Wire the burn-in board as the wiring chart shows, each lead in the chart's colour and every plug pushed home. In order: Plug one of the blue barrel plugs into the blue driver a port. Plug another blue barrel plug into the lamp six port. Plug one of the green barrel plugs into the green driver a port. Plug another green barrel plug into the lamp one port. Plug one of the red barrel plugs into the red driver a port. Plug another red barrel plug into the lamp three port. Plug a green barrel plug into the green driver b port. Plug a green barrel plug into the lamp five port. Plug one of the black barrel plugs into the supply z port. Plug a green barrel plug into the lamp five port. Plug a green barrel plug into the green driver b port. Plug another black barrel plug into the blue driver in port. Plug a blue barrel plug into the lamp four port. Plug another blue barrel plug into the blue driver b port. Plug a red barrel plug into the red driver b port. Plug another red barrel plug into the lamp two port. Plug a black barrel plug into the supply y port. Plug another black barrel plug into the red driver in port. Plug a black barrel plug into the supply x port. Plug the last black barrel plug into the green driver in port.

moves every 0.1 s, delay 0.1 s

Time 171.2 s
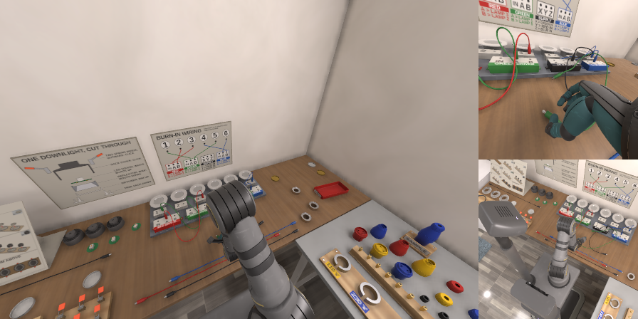C535 R476683355449584517532499595010t514523590i515555592m505536562e495568306

hold
R500500500
hold
R500500500500501500500
R500503500500504501500
R501507500499509501500
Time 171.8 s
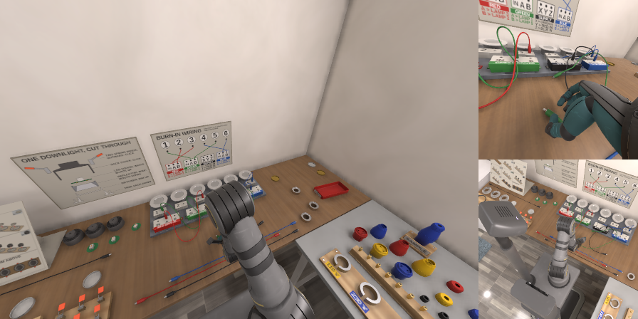C535 R476684354449584518532499595010t514523590i515555592m505536562e494569307

R501510501499512501500
R501511501499513501500
R501511500500510500500
R500511500
